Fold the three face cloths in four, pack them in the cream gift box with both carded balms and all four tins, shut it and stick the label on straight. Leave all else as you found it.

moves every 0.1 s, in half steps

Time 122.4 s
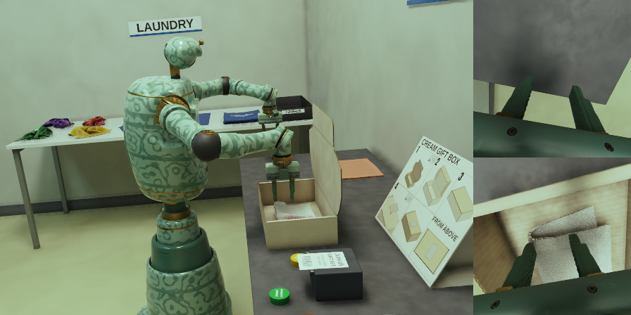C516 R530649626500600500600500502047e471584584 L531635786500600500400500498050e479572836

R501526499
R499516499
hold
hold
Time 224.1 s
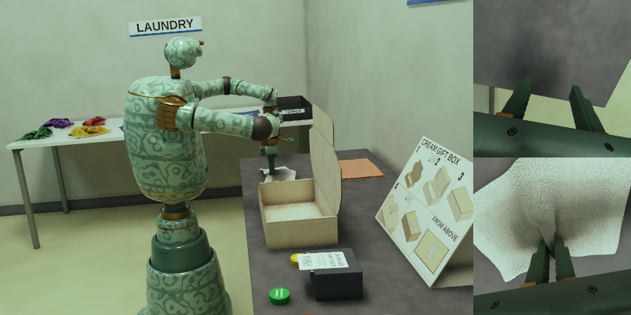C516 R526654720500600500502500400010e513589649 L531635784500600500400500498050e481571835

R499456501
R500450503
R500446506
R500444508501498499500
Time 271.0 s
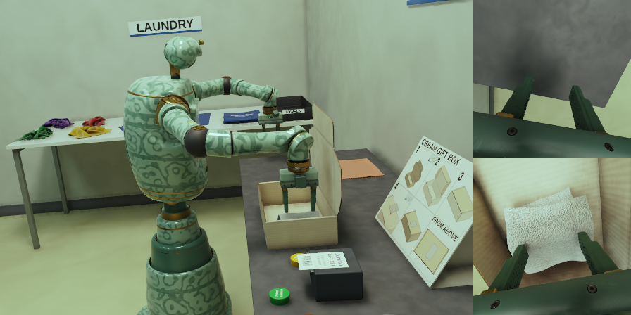C516 R538640579499600500600501502070e466580580 L531635784500600500400500498050e481571835

hold
R500498500
hold
R500502500
R499506501
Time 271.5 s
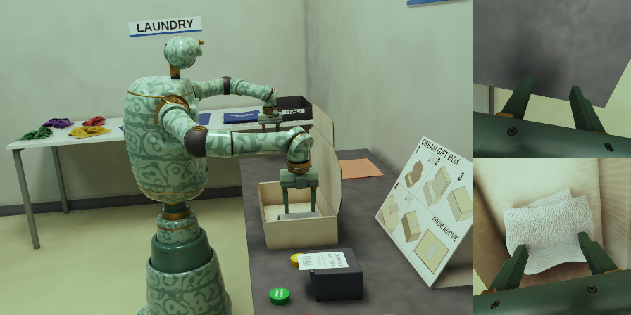C516 R538641579499600500600501502070e466580580 L531635784500600500400500498050e481571835

R499510501500498500500
R500512500
R500512500501500499500
R499512499
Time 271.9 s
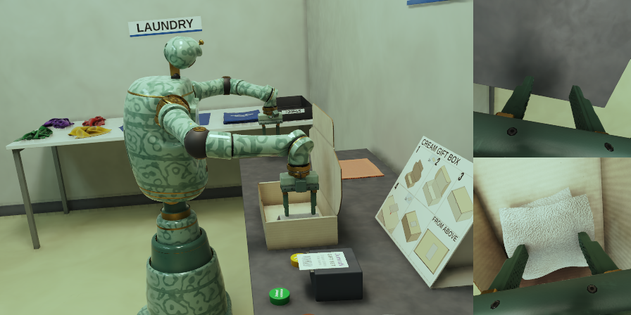C516 R538643579500600500600500502070e466581581 L531635784500600500400500498050e481571835

R499514499
R500514500
R499514501
R497514500
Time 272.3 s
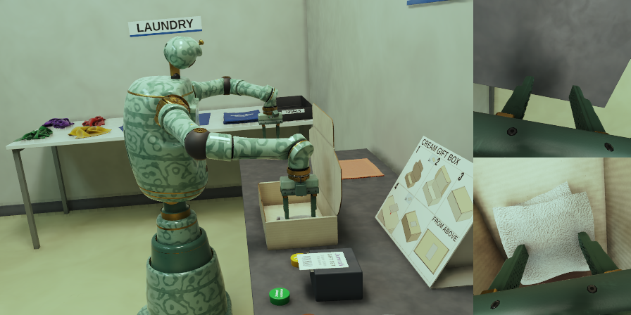C516 R538646579500600500600500502070e466582581 L531635784500600500400500498050e481571835

R499514499
R499514499
R500512500
R500512500
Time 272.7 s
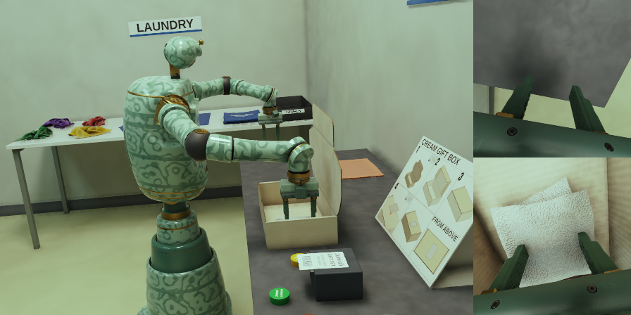C516 R538649579500600500600500502070e467583581 L531635784500600500400500498050e481571835

hold
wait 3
R499506499
R499508499
hold
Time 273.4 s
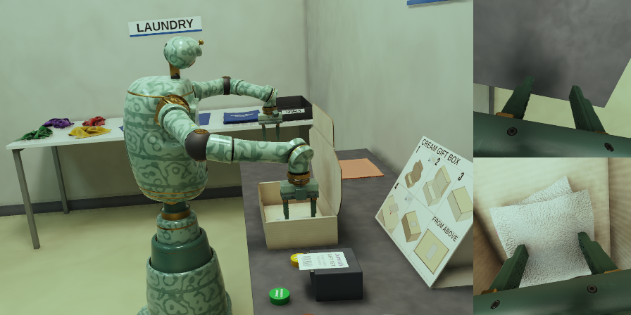C516 R538649579500600500600500502070e467583581 L531635784500600500400500498050e481571835

R500508500
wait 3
R499508499
hold
R499508499
hold
R500510500
hold
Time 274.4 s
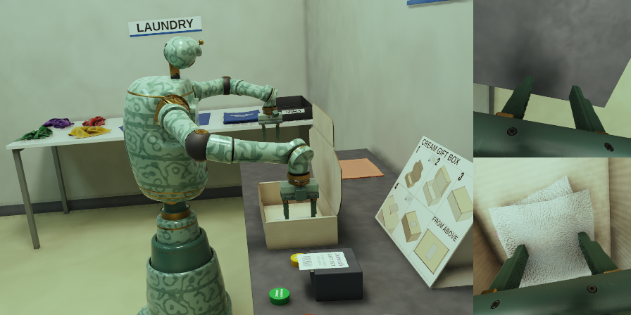C516 R538650579500600500600500502070e467583581 L531635784500600500400500498050e481571835

R499508499
R499508499
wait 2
R499484499
R499466499
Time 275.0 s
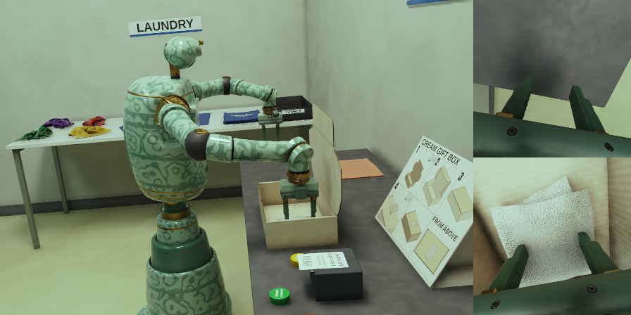C516 R538647579500600500600500502070e467583581 L531635784500600500400500498050e481571835

R499456499
R499450501499502499495
R496446504499514499500
R493448510500526500496
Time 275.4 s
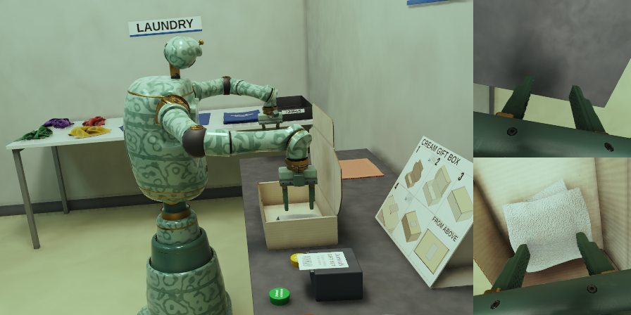C516 R538637580500600500600500495061e465579580 L531635784500600500400500498050e481571835

R488448514500536500500
R482450519500538500496
R478456526500538500500
R475462529500538500496
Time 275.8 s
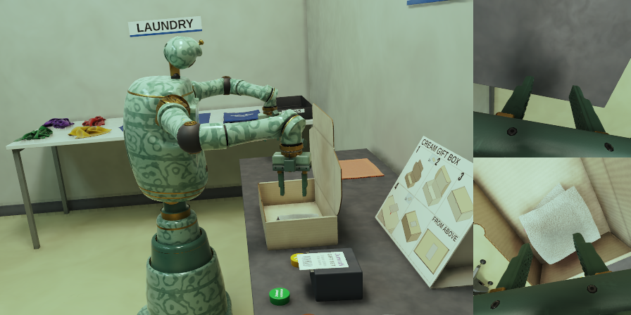C516 R534627584501600500595499468053e462576578 L531635784500600500400500498050e481571835

R473468533500534500500
R473472533500532500497
R473480533500528500500
R475484529500524500500
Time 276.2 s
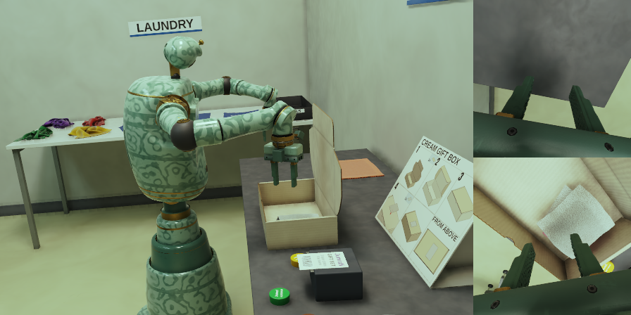C516 R529622591501600499586499448050e457573577 L531635784500600500400500498050e481571835

R484492518501514501500
R494498505501506501500
hold
hold
